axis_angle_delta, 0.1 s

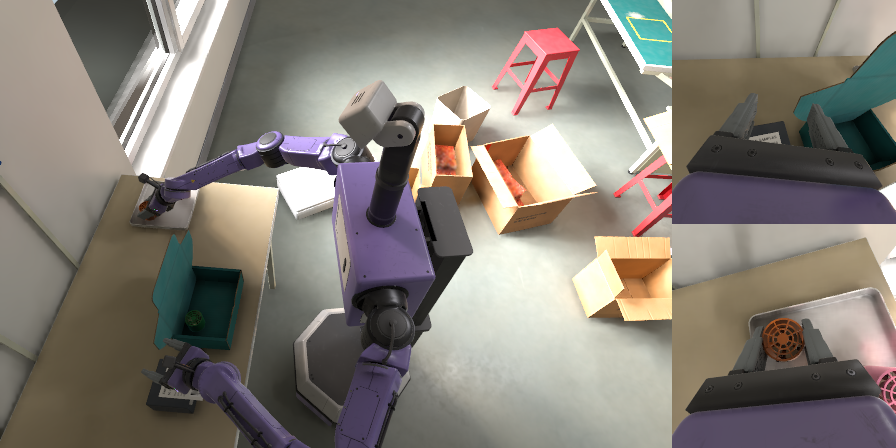R 739 -403 839, 69 -16 -71, -23 -97 0, 49. L 585 184 1012, 77 -46 -45, -51 -86 0, 71. Base. Camera 274 530 2061, -13 -55 -82, -99 12 7

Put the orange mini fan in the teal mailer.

right position: 0.0 0.0 0.0; gripper: 4.4
left position: 0.0 0.0 0.0
base: 0.0 0.0 0.0
